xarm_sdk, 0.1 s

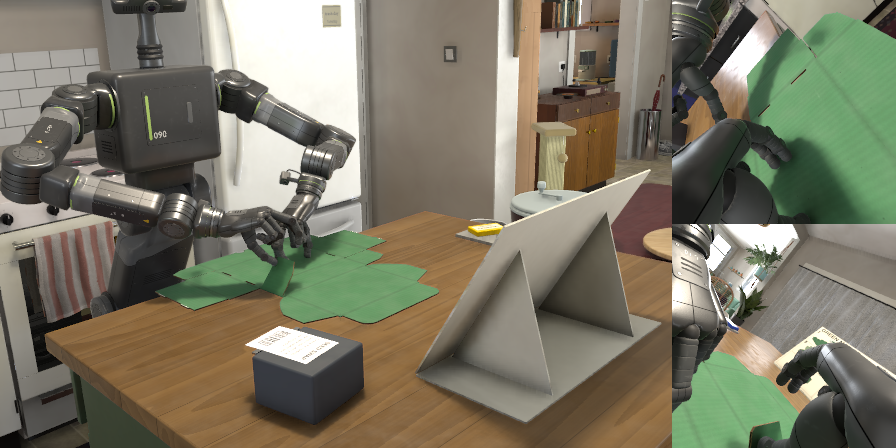R 579 -66 81, 45 46 -76, 52 55 65, 54, tips 16 12 124, 24 81 125, 6 81 125, -10 40 66, -22 39 60. L 489 34 18, 18 -1 -98, -9 100 -3, 55, tips 15 -12 124, 23 -82 125, 6 -82 125, -10 -40 66, -21 -39 60. Base. Camera 1648 -891 521, -71 65 -28, 68 73 -4
right.set_servo_cartesian([579.2, -66.0, 80.5, 139.7, 0.5, 136.2])
right.set_gripper_position(480)
right.move_thumb(15.7, 12.2, 124.2)
right.move_index(23.5, 81.4, 125.4)
right.move_middle(5.9, 81.4, 124.8)
right.move_ring(-9.8, 40.0, 65.9)
right.move_little(-21.6, 39.2, 59.6)
left.set_servo_cartesian([488.8, 34.5, 18.5, -178.5, 10.2, -174.3])
left.set_gripper_position(487)
left.move_thumb(15.3, -11.9, 124.2)
left.move_index(23.5, -82.1, 125.4)
left.move_middle(5.8, -81.8, 124.8)
left.move_ring(-10.0, -40.1, 65.9)
left.move_little(-21.4, -39.1, 59.6)
base.move(0.0, 0.0, 0.0)

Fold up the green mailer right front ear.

right.set_servo_cartesian([547.6, -106.9, 93.7, 139.8, 0.4, 136.4])
right.set_gripper_position(487)
right.move_thumb(15.3, 11.6, 124.1)
right.move_index(23.2, 82.1, 125.0)
right.move_middle(5.9, 81.6, 124.8)
right.move_ring(-9.9, 40.1, 65.7)
right.move_little(-21.4, 39.2, 59.7)
left.set_servo_cartesian([487.4, 35.3, 6.6, -177.8, 9.9, -174.3])
left.set_gripper_position(454)
left.move_thumb(16.2, -15.9, 124.6)
left.move_index(23.2, -82.0, 125.1)
left.move_middle(5.8, -82.0, 124.8)
left.move_little(-21.1, -39.1, 59.7)
base.move(-0.2, -0.2, 0.0)
